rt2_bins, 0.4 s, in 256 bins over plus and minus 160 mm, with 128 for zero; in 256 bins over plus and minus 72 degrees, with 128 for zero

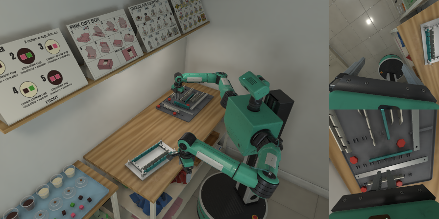R 318 -709 103, 0 1 -100, -61 79 1, 15. L 587 273 320, 0 0 -100, 0 -100 0, 110. Base. Camera 917 1061 1329, -21 -78 -59, -97 25 2

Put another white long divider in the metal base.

0 94 59 128 128 127 129 220 128 128 128 128 128 128 0 128 128 128
